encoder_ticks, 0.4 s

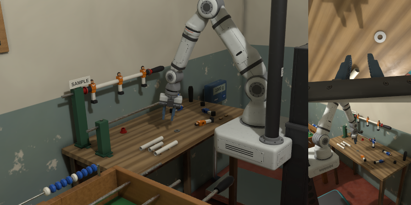R joints -15 29 127 8 14 -125, 500 122 89, 18 8 -98, -72 -66 -19, 33. Torso joints 526. Base. Camera -644 1293 692, 69 -65 -30, -70 -71 -5
1882,2373,3491,2134,2203,628,33,526,0,0,2048

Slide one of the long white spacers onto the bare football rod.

1843,2410,3453,2387,2272,597,33,526,0,0,2048
